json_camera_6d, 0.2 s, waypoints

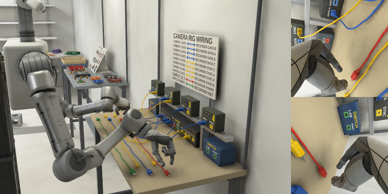R 90 274 1255, 24 89 -38, 93 -10 34, 10, tips 15 32 135, 17 70 135, 6 47 80, -11 43 71. L -153 103 1881, -23 58 78, -94 9 -34, 10, tips 15 -32 134, 16 -70 136, 7 -47 80, -11 -43 71. Base. Camera 652, 0 -96 -27
{"right": {"position": [0.090, 0.274, 1.255], "rotation": [-0.267, 0.434, 0.860, 0.934, -0.103, 0.342], "gripper": 0.010, "thumb": [0.015, 0.032, 0.135], "index": [0.017, 0.070, 0.135], "middle": [0.006, 0.047, 0.080], "ring": [-0.011, 0.043, 0.071]}, "left": {"position": [-0.153, 0.103, 1.881], "rotation": [0.268, 0.808, -0.525, -0.937, 0.091, -0.338], "gripper": 0.010, "thumb": [0.015, -0.032, 0.134], "index": [0.016, -0.070, 0.136], "middle": [0.007, -0.047, 0.080], "ring": [-0.011, -0.043, 0.071]}, "base": [0.000, 0.000, 0.000]}

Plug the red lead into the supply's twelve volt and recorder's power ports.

{"right": {"position": [0.090, 0.284, 1.258], "rotation": [-0.268, 0.434, 0.860, 0.934, -0.103, 0.343], "gripper": 0.011, "thumb": [0.016, 0.032, 0.135], "index": [0.016, 0.069, 0.135], "middle": [0.006, 0.047, 0.081], "ring": [-0.011, 0.044, 0.071]}, "left": {"position": [-0.153, 0.113, 1.884], "rotation": [0.268, 0.812, -0.518, -0.937, 0.095, -0.336], "gripper": 0.011, "thumb": [0.015, -0.031, 0.134], "index": [0.016, -0.071, 0.135], "middle": [0.007, -0.047, 0.079], "ring": [-0.011, -0.044, 0.071]}, "base": [0.000, 0.000, 0.000]}
